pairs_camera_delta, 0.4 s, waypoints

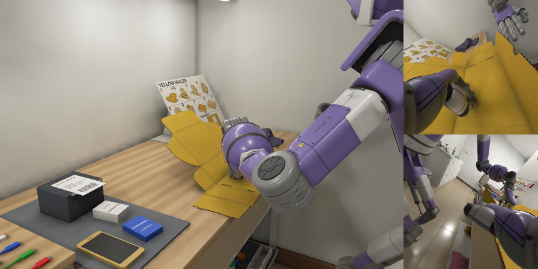R 405 118 1160, -13 98 13, -58 3 -81, 45, tips 52 88 74, 27 144 96, 4 153 102, -17 145 97. L 122 134 1025, 0 94 35, -12 35 -93, 0, tips 13 -42 121, 22 -48 124, 3 -49 124, -13 -51 121. Base. Camera 1214, 0 -96 -28

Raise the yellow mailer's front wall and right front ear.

R: position x=+19 y=-11 z=+45 rotation rx=+2.5 ry=-2.7 rz=-2.9 thumb thumb_x=+1 thumb_y=+0 thumb_z=+1 index index_x=+0 index_y=+0 index_z=+0 middle middle_x=+0 middle_y=-1 middle_z=+0 ring ring_x=+0 ring_y=-1 ring_z=+0 | L: position x=+1 y=+12 z=+0 rotation rx=-1.0 ry=+0.0 rz=-0.2 thumb thumb_x=+1 thumb_y=+1 thumb_z=+1 index index_x=+0 index_y=-3 index_z=+1 middle middle_x=+0 middle_y=-2 middle_z=+1 ring ring_x=+0 ring_y=+0 ring_z=+0 | base forward=+0 left=+0 turn_left=+0.0
